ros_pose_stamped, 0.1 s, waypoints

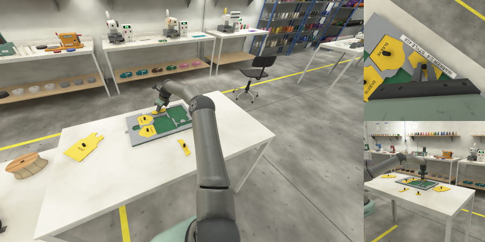R 793 -62 41, 32 28 -90, 66 -75 0, 13. Base. Camera 9 115 631, 68 -31 -66, -41 -91 0
pose: {position: {x: 0.7933, y: -0.0622, z: 0.0410}, orientation: {x: -0.913, y: -0.345, z: -0.206, w: 0.075}}
gripper: {position: 0.0125}
base: {forward: 0.0000, left: 0.0000, turn_left: 0.000}

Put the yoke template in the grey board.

pose: {position: {x: 0.7930, y: -0.0610, z: 0.0378}, orientation: {x: -0.913, y: -0.345, z: -0.206, w: 0.075}}
gripper: {position: 0.0000}
base: {forward: 0.0000, left: -0.0002, turn_left: 0.000}
